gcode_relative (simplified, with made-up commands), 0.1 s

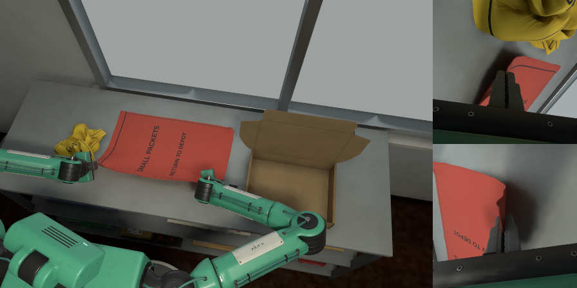R 531 -255 83, 51 1 -86, -82 -29 -49, 2. L 513 216 100, 51 0 -86, 83 26 49, 2. Base. Camera 5 -367 1457, 45 8 -89, 17 -98 0

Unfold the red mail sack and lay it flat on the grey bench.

T1 G91 G1 X-9.4 Y0.0 Z-9.0 A-0.4 B-0.6 C0.2 S0.0
T2 G91 G1 X-10.5 Y-0.1 Z-11.1 A0.8 B-0.6 C-1.4 S5.4
